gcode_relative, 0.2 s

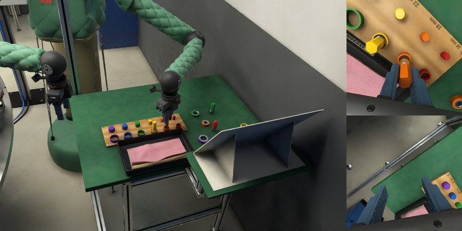R 776 136 1012, 0 0 -100, -99 12 0, 59. L 642 552 863, 0 0 -100, -69 73 0, 20. Base. Camera 1693 437 1771, -76 10 -64, 7 99 7

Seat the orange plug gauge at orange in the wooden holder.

T2 G91 G1 X0.1 Y0.4 Z-4.4 A0.0 B0.0 C0.0 S10.4
